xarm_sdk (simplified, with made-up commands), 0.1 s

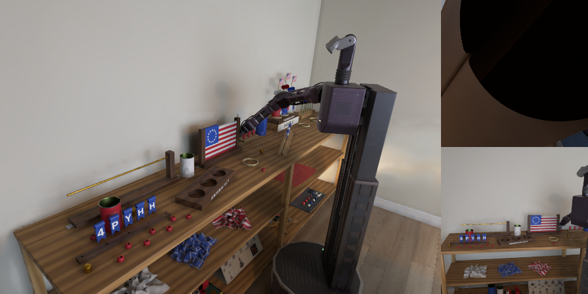R 599 -414 16, 18 -8 -98, 90 -39 20, 7, tips 14 29 104, 18 49 105, 4 48 104, -11 47 103, -23 46 92. Base. Camera 397 1383 701, 14 -92 -37, -99 -16 3
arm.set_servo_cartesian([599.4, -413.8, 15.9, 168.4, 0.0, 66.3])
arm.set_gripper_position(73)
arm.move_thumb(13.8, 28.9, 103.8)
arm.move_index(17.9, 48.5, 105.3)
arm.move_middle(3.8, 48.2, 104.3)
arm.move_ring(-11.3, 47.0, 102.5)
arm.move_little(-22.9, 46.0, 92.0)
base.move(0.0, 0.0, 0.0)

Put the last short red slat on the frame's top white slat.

arm.set_servo_cartesian([598.2, -416.5, 32.6, 168.3, 0.0, 66.3])
arm.set_gripper_position(0)
arm.move_thumb(14.8, 50.9, 93.8)
arm.move_index(17.0, 34.5, 99.3)
arm.move_middle(4.1, 43.4, 103.0)
arm.move_ring(-10.5, 42.5, 100.7)
arm.move_little(-22.9, 45.6, 91.9)
base.move(0.0, 0.1, 0.0)
